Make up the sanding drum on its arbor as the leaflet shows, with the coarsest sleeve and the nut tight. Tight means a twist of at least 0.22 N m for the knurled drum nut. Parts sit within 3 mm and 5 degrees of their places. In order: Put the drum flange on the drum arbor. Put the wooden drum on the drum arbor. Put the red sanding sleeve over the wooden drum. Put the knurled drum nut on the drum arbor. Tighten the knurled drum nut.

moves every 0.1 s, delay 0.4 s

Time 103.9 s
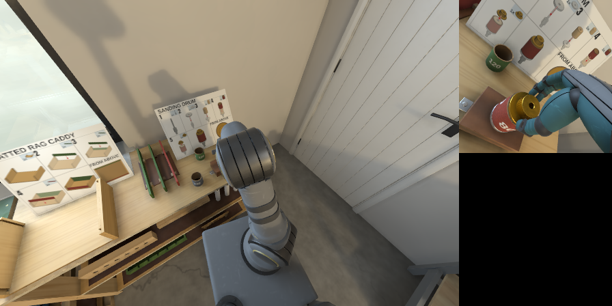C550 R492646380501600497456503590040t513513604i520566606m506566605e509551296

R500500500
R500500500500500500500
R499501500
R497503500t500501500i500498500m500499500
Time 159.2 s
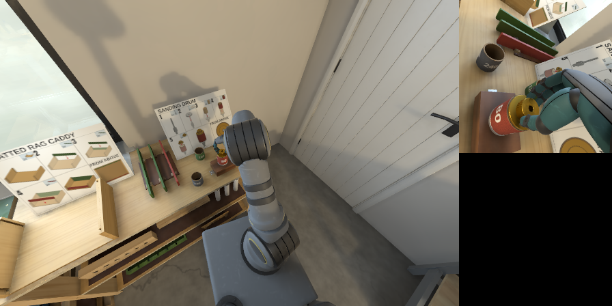C550 R491645380500600500402500519023t510520604i521556605m504555605e510558311

R500500500500505500500
R500500500500506500500
R500500500500506500500
R500499500500505500500
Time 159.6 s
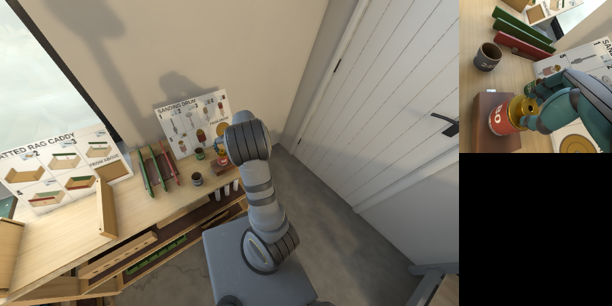C550 R491645380500600500403500523023t510520604i520556605m504555605e510557311

R500499500500504500500t511537482
R500499500500503500500
R500500500500503500500
R500500500500504500500
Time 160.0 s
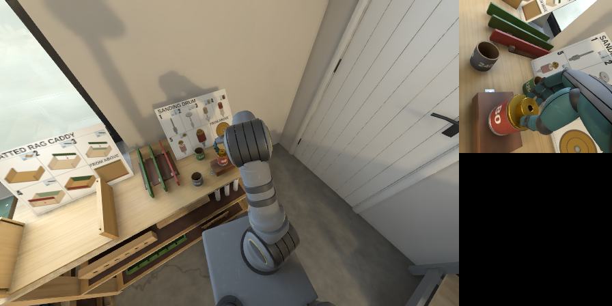C550 R491645380500600500404500528022t510520604i521555605m505555605e510556310

R500500500500505500500t512538482
R500500500500507500500
R500500501500508500500
R500499500500508500500
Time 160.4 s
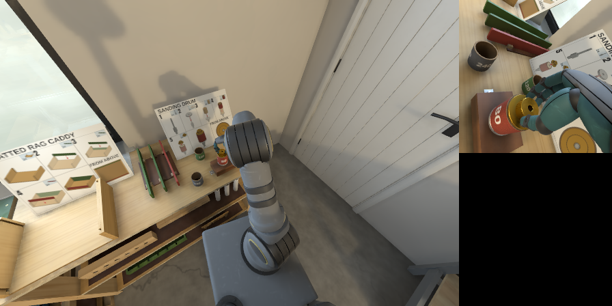C550 R491645380500600500405500531023t510520604i521555605m505555605e510556309

R500499500500508500500
R500500500500509500500
R500500501500509500500
R500500501500509500500t513538481i495480491
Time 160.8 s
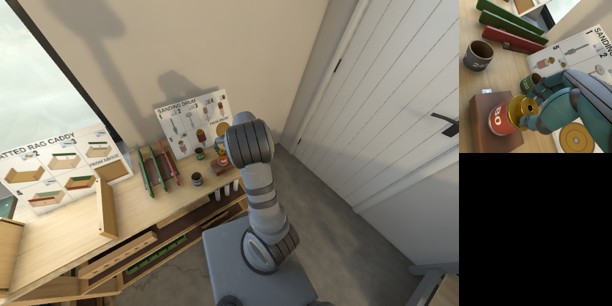C550 R491645380500600500407500537023t511520604i522555605m505555605e511555308

hold
hold
R500499500i499480493
R500500500500500500500
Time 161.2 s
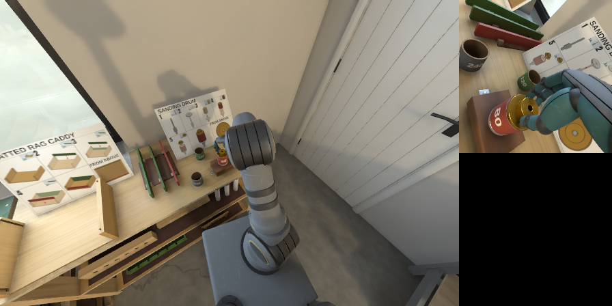C550 R491645380500600500410500544023t511520604i521555605m505555605e511554306

hold
hold
hold
hold
